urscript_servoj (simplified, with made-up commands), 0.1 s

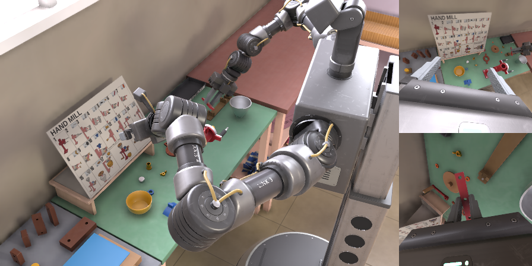R joints 84 64 -114 111 -26 -14 6, 531 -326 783, 46 38 -80, -71 -39 -59, 18. L joints 122 67 -94 131 -59 1 -55, 511 272 1116, 60 -45 -66, -60 -80 0, 110. Torso joints 665. Base. Camera 37 1094 1908, 27 -71 -65, -93 -36 0
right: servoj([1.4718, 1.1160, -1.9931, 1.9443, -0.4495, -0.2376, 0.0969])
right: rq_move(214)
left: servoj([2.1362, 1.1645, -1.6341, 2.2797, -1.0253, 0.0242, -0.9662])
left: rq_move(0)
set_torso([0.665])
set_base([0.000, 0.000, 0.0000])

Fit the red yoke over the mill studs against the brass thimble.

right: servoj([1.3872, 1.1780, -1.9799, 1.9901, -0.2597, -0.1893, -0.0579])
right: rq_move(237)
set_base([0.000, 0.000, -0.0001])
